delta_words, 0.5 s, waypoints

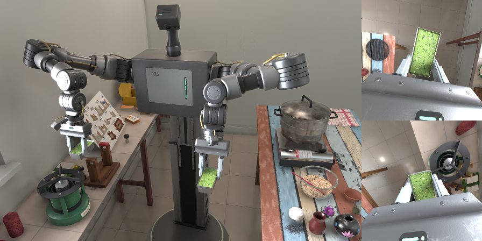R -438 632 973, -6 99 -16, -95 0 32, 51. L 73 632 800, -11 93 -36, -95 0 31, 51. Base. Camera 1794, -2 46 89, 100 4 0

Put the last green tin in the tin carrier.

R right 1 up 1 away 1 close 5 L right 2 up 1 away 2 tipaway 0 close 4 B371493559
